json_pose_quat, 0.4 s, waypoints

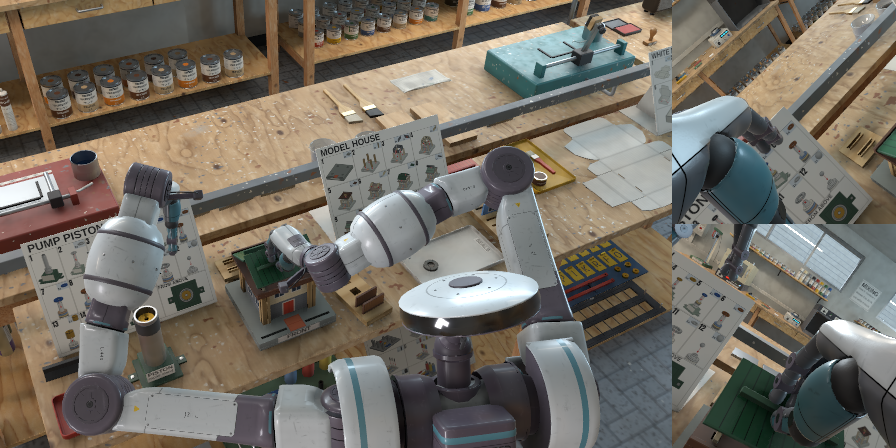R 605 294 219, 43 17 -89, 83 30 46, 3, tips 21 46 153, 34 69 154, 9 70 154. L 661 540 304, 0 0 -100, -100 0 0, 119, tips 22 14 152, 30 -130 154, 6 -130 154. Camera -663 388 1449, 74 -14 -66, -16 -99 3
{"right": {"position": [0.605, 0.294, 0.219], "rotation": [0.132, 0.559, 0.794, 0.199], "gripper": 0.003, "thumb": [0.021, 0.046, 0.153], "index": [0.034, 0.069, 0.154], "middle": [0.009, 0.070, 0.154]}, "left": {"position": [0.661, 0.540, 0.304], "rotation": [0.000, 0.707, -0.707, 0.000], "gripper": 0.119, "thumb": [0.022, 0.014, 0.152], "index": [0.030, -0.130, 0.154], "middle": [0.006, -0.130, 0.154]}}

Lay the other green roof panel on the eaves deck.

{"right": {"position": [0.606, 0.292, 0.208], "rotation": [0.136, 0.570, 0.785, 0.201], "gripper": 0.000, "thumb": [0.022, 0.059, 0.148], "index": [0.032, 0.064, 0.153], "middle": [0.008, 0.065, 0.152]}, "left": {"position": [0.661, 0.541, 0.304]}}
